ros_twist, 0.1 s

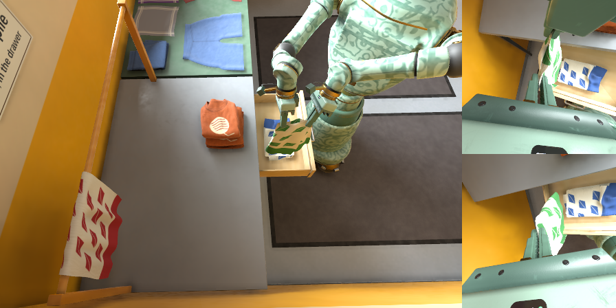R 615 -79 1046, 25 29 -92, -69 -62 -38, 3. L 552 -7 1046, 52 -3 -85, -67 -63 -38, 7. Base. Camera 1126 105 1896, -31 -27 -91, -64 77 -1

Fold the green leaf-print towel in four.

right_twist: {linear: {x: 0.023, y: 0.020, z: -0.070}, angular: {x: 0.00, y: 0.00, z: 0.00}}
right_gripper: {position: 0.000}
left_twist: {linear: {x: 0.025, y: 0.023, z: -0.073}, angular: {x: 0.03, y: -0.02, z: -0.04}}
left_gripper: {position: 0.007}
cmd_vel: {linear: {x: 0.000, y: 0.000}, angular: {z: 0.00}}
